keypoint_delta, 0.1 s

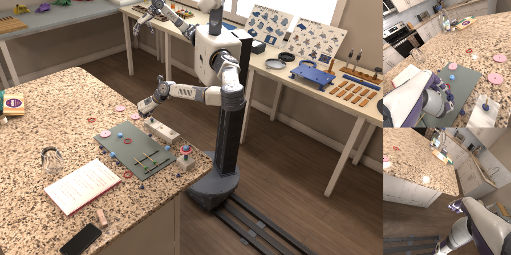R -299 811 2044, 0 100 0, -95 0 -32, 96, tips 15 -12 123, 21 106 124, 4 106 125, -13 107 122, -28 104 102. L -208 928 1269, -6 97 25, 97 0 25, 6, tips 15 -30 124, 16 -59 125, 7 -44 66, -10 -41 59, -21 -41 54. Base. Camera 1072, 2 62 79, 100 -3 0

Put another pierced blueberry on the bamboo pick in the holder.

R500500500 L511480551494501500507501503t501494499i501506498m500500500r500500500l501501501 B500500500
